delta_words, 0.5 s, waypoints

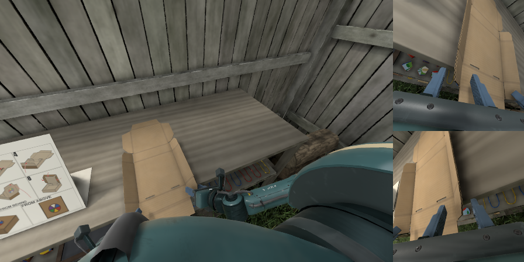R -9 558 252, -55 63 54, 83 42 36, 49. L -227 555 150, -1 63 78, 83 -44 36, 50. Base. Camera 1408, 0 69 73, 100 0 0

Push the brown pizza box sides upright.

R left 14 up 5 away 49 tipnear 21 ccw 11 tipright 7 open 1 L left 28 up 6 away 52 tipnear 19 cw 11 tipright 10 open 1 B499501500
